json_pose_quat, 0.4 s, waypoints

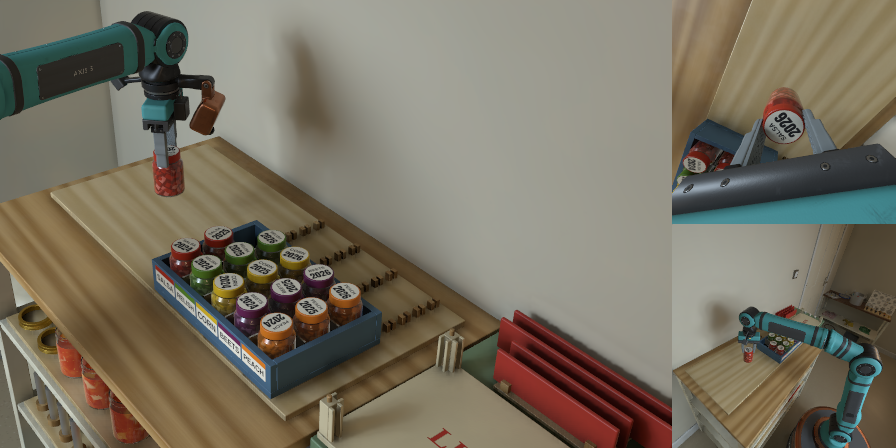R 638 384 167, 0 0 -100, 46 89 0, 49. Camera 371 -1114 946, 32 79 -53, 93 -36 3
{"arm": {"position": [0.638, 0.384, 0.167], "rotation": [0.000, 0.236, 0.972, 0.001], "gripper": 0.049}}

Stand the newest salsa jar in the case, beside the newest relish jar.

{"arm": {"position": [0.721, 0.234, 0.203], "rotation": [0.000, 0.236, 0.972, 0.000], "gripper": 0.039}}
